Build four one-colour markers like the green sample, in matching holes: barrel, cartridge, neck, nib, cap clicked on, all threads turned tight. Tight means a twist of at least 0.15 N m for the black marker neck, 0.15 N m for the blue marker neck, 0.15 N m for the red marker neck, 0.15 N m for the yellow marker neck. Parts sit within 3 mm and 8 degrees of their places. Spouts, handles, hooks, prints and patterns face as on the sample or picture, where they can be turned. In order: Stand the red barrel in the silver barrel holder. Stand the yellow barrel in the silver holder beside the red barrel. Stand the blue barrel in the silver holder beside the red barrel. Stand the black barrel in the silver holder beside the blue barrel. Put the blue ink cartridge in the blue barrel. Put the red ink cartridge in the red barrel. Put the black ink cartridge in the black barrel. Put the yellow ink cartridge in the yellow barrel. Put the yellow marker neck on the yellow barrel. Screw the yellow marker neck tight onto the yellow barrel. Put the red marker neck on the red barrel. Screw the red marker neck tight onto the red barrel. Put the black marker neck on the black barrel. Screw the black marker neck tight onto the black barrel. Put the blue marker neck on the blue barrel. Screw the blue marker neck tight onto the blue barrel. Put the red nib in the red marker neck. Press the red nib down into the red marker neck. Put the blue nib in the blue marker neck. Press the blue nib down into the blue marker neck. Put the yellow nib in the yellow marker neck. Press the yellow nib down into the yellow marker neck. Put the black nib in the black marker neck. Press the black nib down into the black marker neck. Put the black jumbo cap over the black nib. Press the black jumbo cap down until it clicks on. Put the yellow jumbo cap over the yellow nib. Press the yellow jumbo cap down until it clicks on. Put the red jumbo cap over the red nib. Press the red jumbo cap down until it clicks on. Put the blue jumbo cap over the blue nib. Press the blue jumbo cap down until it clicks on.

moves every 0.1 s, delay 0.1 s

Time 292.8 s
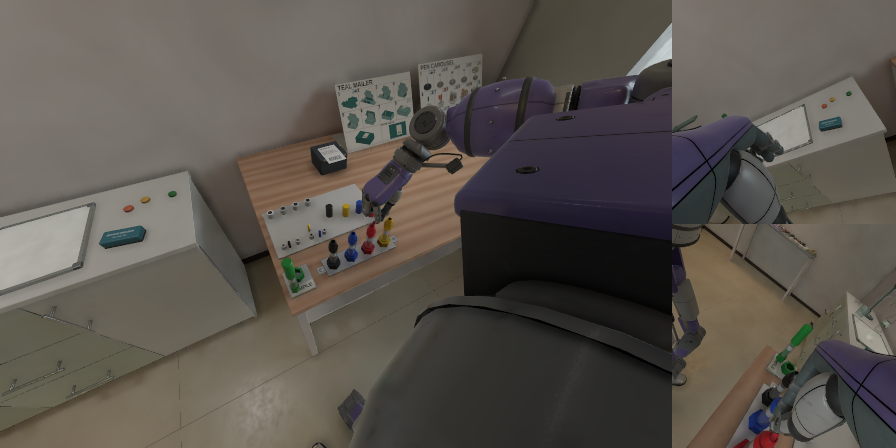C550 R528604341500600500412500452000t515539625i517551625m506544574r490540566e597526312 L383533256500600500570500429096t515512623i521394624m504394625r487393622e391532180 E455550

Ri500501500
Rt501504499i500501500
Rt500506499i500498500
Rt500504499i500499500
Rt500506498i500497499
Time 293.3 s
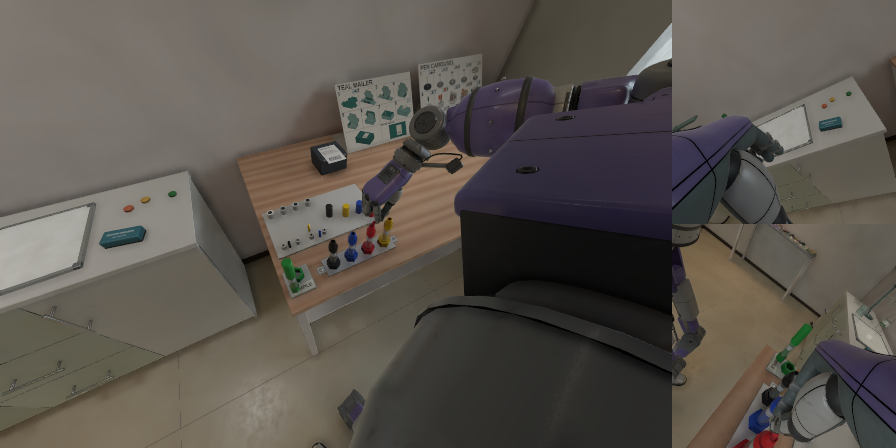C550 R528604341500600500412500452000t515540625i517551626m506544573r490540565e597526312 L383533256500600500570500429096t515512623i521394624m504394625r487393622e391532180 E455550

Rt501506498i501494498m500500498r500500498
R500505500t501506498m500500497r500500497
R500514500501500500500i501495498m500500497
R500518500m500500497r500501498
